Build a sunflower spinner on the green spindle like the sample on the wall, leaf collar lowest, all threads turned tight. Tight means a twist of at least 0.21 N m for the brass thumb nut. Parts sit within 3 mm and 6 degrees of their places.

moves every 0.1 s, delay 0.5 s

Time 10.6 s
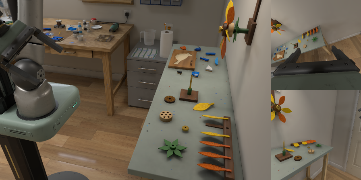C532 R446570392579561497468538413110e411516482

hold
R500501500
R500503500500498502500
R499508501499495504500
R498513502498492506500
R497518504497489508500
R496523505496485510500
R494527506496481512500
R492530506495477514500
R490532506494473514500
R486533507494468515500
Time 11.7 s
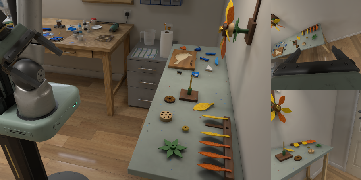C532 R446573392576565501472535411110e410515479

R483533506495464515500
R481532503495459514500
R479531500495454513500
R479530496497450512500
R480528490499446511500
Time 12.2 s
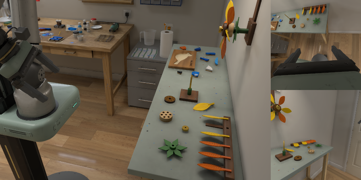C532 R442588395555581520502523403110e406512469

R483526483500443509500
R488524478502439507500
R494524472504436507500
R503523466506435506500e510507457
R515523464508434506500e511510456
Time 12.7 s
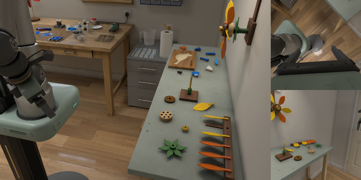C532 R431606396506592538569523432110e404508450

R526524463510433506500e515512458
R539524466510432506500e519515461
R550525470510432506500e520516463
R559526476510433507500e522519465
R567526484509435508500e524521468
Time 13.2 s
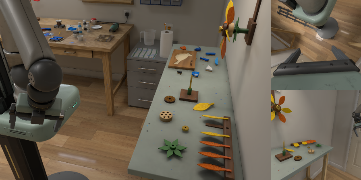C532 R427620383456588517586535538110e409510426

R572525494508437507500e524522471
R576524504506439506500e524522474
R577522513504441506500e525523477
R576520522502444505500e524524480
R572517529500447504500e523524483
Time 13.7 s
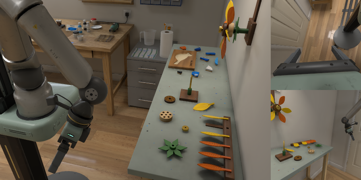C532 R450634366453583470481524595110e419519404

R568514535499451502500e522523486
R562510539498455501500e521522488
R555507541497459500500e519521490
R548505541496464499500e517520492
R540503539496469498500e516519494
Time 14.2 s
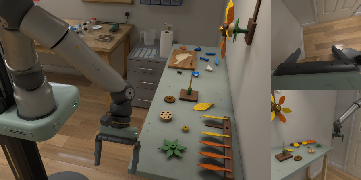C532 R492647370494584446403507521110e433532390

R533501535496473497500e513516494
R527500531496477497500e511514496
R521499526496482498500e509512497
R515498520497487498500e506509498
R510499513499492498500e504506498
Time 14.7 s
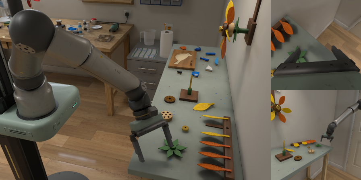C532 R524652392535582455419503442110e445545383

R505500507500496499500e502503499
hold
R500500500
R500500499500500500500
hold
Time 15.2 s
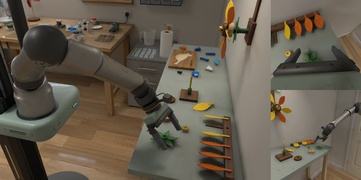C532 R538652408554577467448500415110e451552382

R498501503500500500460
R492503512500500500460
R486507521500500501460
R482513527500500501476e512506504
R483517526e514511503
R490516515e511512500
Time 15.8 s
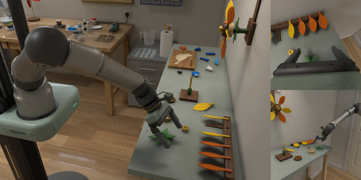C532 R539652409556577469451500413110e451553381

R497512505
R500507500
R500502500
hold
hold
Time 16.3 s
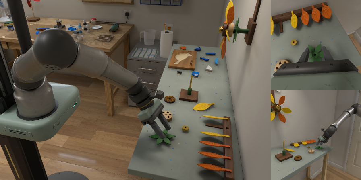C532 R532657420556577469451500413046e456555383

R500500500500500500460
R500500500500500500460
R500500500500500500460
hold
R500498500
R501490501
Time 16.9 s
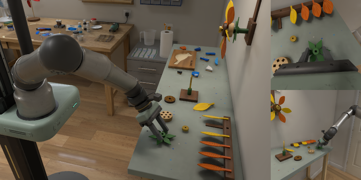C532 R531661421555577469451500413046e458558383

R504482507500499500500
R512477521500498500500
R519475534500497500500e511490520
R522476539500496501500e515494521
R522477540500495500500e515495521
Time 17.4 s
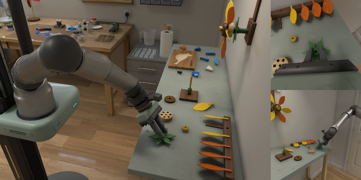C532 R531660421555577469451500413022e458557383

R523478541500494500500e515496522
R523479541500494500500e515498522
R523479540500494499500e515500522
R522480541500494499500e515501522
R522480541500494500500e515502523
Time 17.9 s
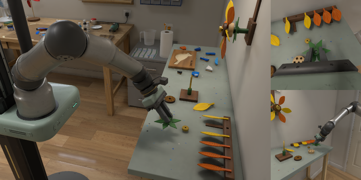C532 R538648434556578471455500411022e461551392

R523480541500494500500e516503524
R523481541500495500500e516504525
R521482538501496500500e515505525
R517486532501497499500e512505521
R512490522500498499500e508504516
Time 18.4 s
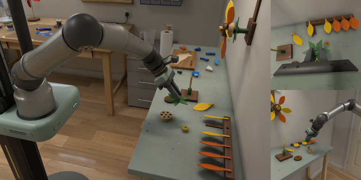C532 R551637457559577478465500406022e469550404

R506495510
R502498502
hold
hold
R506500511
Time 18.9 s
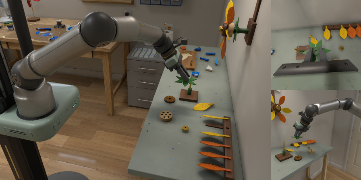C532 R562627478561578483473500404022e477553418

R512499523
R518500533e516514528
R519500535e517518531
R515502527
R509502516
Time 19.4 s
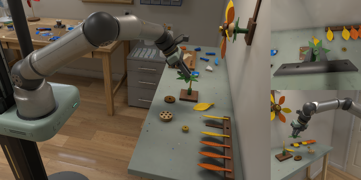C532 R564625481561577484474500403022e478553420

R504503506
R501506502
R500508500
R500510500
R500513500
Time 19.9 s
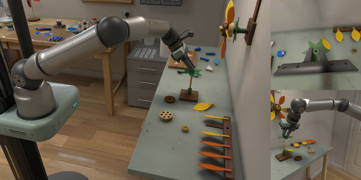C532 R572626496561577483474500403022e485560434

R499514500
R499509500
hold
hold
R500502501
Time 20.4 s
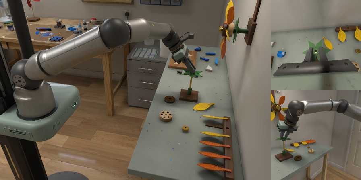C532 R573629498561577483474500403022e487562436

R500499501
hold
hold
R500503500e502505498
R500505500
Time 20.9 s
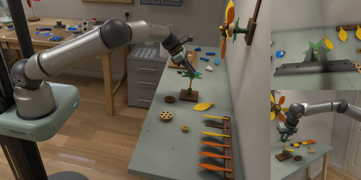C532 R573632498562577483474500403022e487563436

R500504500
hold
hold
hold
R500509500
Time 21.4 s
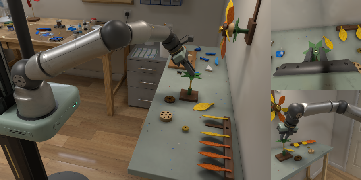C532 R573632498561577484474500403022e487563436

R500518500
R500527500
R500530500e507516501
R501526500
R500518500
R500508500
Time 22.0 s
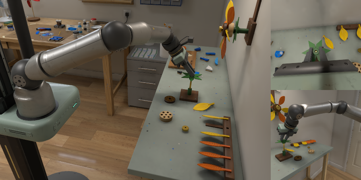C532 R573634498561577484474500403022e488565436

hold
hold
R500501500500500500540
R500501500500500500540
R500501500500500500540
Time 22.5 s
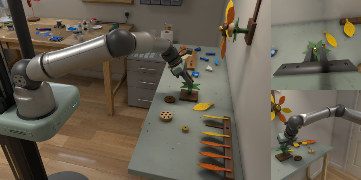C532 R573648498561577484474500403022e491571437

R500499500500500500520
hold
hold
R500495500
R500484500
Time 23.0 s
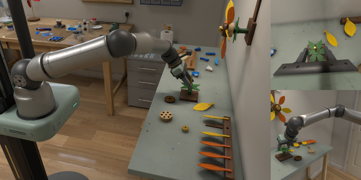C532 R573648498561577484474500403062e491571437

R498470497e493485494
R494458492500499500500e489477487
R486459483e484472478
R477467473500499500500
R471481465500498501500
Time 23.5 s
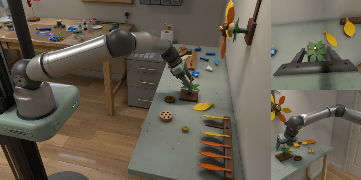C532 R573647498561577484474500403078e490571437

R468495461500498501500e475477461
R467507461500498500500e476484462
R467514461e476487465
R468519463500499500500e478492469
R470524464500498501500e481496471
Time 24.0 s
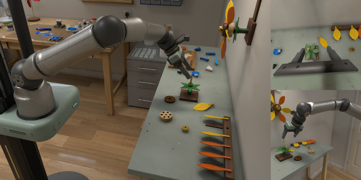C532 R566627489562577485476500403078e483558428

R472530467e485502473
R474534469500499500500e490508475
R479535476500499500500e496513480
R487531485e503515487
R494522494
